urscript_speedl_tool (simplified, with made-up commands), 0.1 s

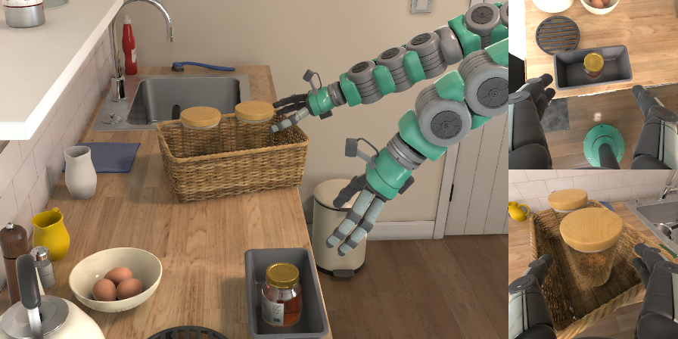R 60 583 1441, -89 43 12, 13 0 99, 119, tips 0 -69 145, 12 67 147, -12 67 146. L 142 529 857, -56 82 8, 13 0 99, 116, tips 0 67 146, 12 -66 146, -12 -66 146. Camera 745, 0 45 89, 100 0 0

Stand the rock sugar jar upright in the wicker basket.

right: speedl(in_tool([0.045, 0.000, -0.219, 0.00, 0.00, 0.00]), a=5)
right: rq_move(15)
right: set_thumb([0.000, 0.000, 0.000])
right: set_index([0.000, 0.000, 0.000])
right: set_middle([0.000, 0.000, 0.000])
left: speedl(in_tool([0.000, 0.000, 0.000, 0.00, 0.00, 0.00]), a=5)
left: rq_move(21)
left: set_thumb([0.000, 0.000, 0.000])
left: set_index([0.000, 0.000, 0.000])
left: set_middle([0.000, 0.000, 0.000])
